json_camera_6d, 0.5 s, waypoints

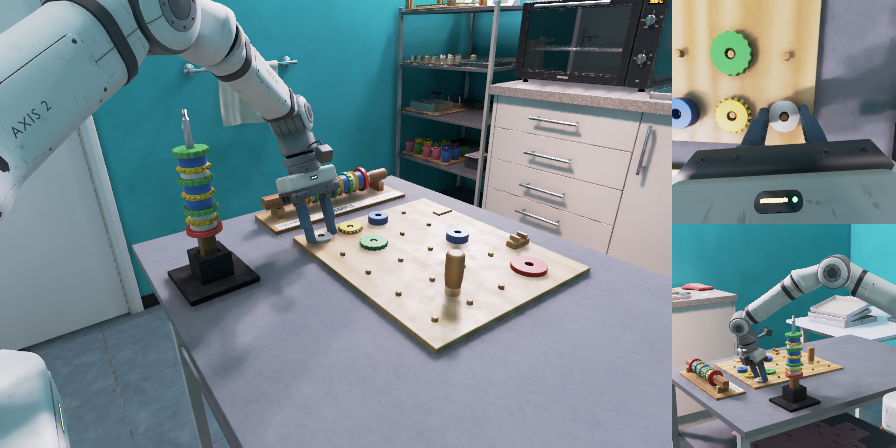R -29 16 837, 25 96 16, -77 29 -56, 40. Base. Camera 389, -4 -91 -42
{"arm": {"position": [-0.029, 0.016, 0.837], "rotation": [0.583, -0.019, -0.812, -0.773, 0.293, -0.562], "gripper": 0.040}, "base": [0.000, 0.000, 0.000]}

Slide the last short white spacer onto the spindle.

{"arm": {"position": [-0.030, -0.008, 0.826], "rotation": [0.584, -0.018, -0.812, -0.773, 0.293, -0.563], "gripper": 0.031}, "base": [0.000, 0.000, 0.000]}
